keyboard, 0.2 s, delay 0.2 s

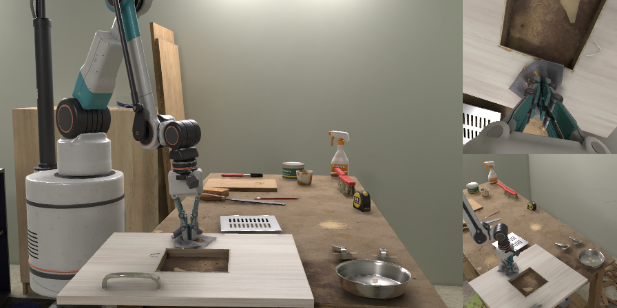R -107 363 1272, 7 100 0, -100 7 -7, 7. Camera 414, 0 13 99, 100 0 0

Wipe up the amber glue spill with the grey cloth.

> x1
